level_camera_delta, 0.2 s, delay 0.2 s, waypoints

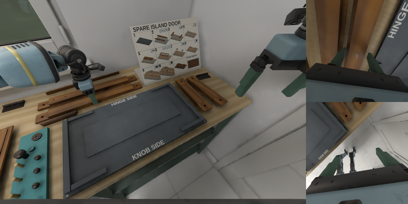R 277 195 208, 0 100 0, 100 0 0, 110. L -295 415 400, -1 100 0, 47 0 -88, 64. Base. Head 0 49. Camera 444, 0 75 66, 100 0 0

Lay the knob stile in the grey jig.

R500500500 L500508500501499499500 B499500500
